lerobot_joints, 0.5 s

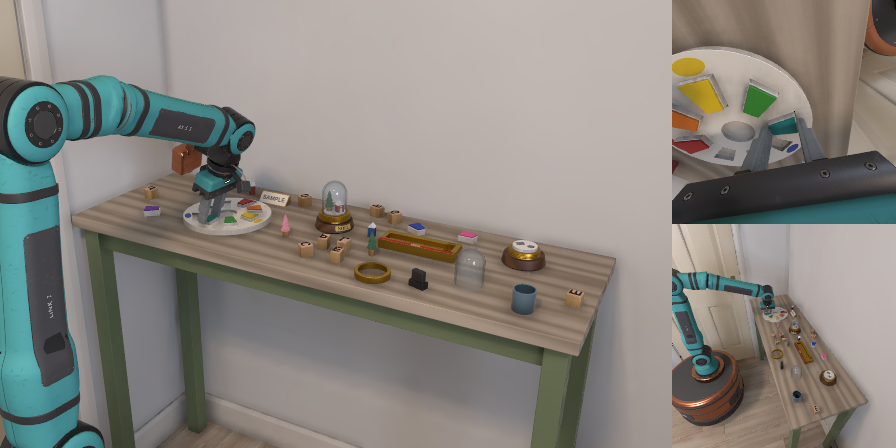R joints 6 -1 111 21 70 -93, 637 12 31, 6 33 -94, -98 18 0, 35. Camera -723 -836 662, 86 34 -38, 37 -93 1
{"j1.pos": 6.3, "j2.pos": -1.3, "j3.pos": 110.9, "j4.pos": 21.1, "j5.pos": 70.0, "j6.pos": -92.9, "grip.pos": 32}

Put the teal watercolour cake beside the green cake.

{"j1.pos": 6.3, "j2.pos": -1.2, "j3.pos": 111.0, "j4.pos": 21.2, "j5.pos": 69.9, "j6.pos": -93.0, "grip.pos": 45}
